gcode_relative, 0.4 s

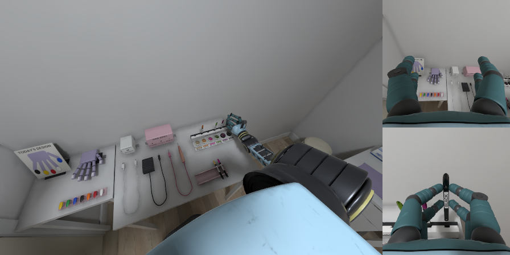R 471 -570 938, 97 -23 0, -23 -97 0, 8, tips 19 -12 131, 19 12 131, -19 12 132, -19 -12 131. L 437 316 1331, 88 -31 -37, -27 -95 14, 112, tips 19 66 131, 19 -66 131, -19 -66 131, -19 66 131. Base. Head -33 50. Camera 117 -42 1535, 54 -35 -76, -54 -84 0

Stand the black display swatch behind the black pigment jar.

T1 G91 G1 X0.9 Y-0.4 Z-18.8 A0.0 B0.0 C0.0 S5.9
